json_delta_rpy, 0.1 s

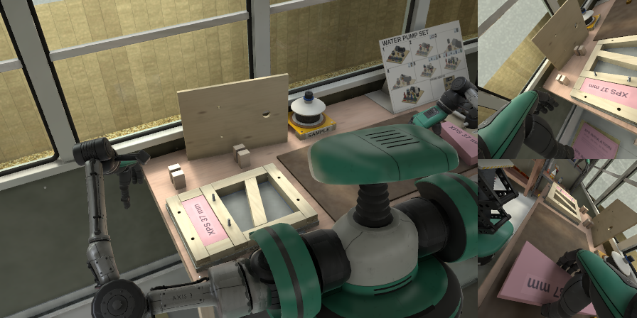R 475 -491 81, 1 2 -100, 19 98 2, 72, tips 16 2 124, 21 89 125, 4 89 125, -13 89 121, -27 86 109. L 463 440 223, -3 1 -100, -89 45 4, 80, tips 15 1 125, 21 -94 125, 4 -94 126, -13 -95 121, -28 -95 107. Base. Camera -434 434 950, 76 -24 -60, -34 -94 -6

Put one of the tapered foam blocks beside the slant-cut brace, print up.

{"right": {"position": {"x": 4.9, "y": 28.7, "z": 2.8}, "rotation": {"roll": 0.5, "pitch": 0.1, "yaw": 0.0}, "grip": 0.60}}
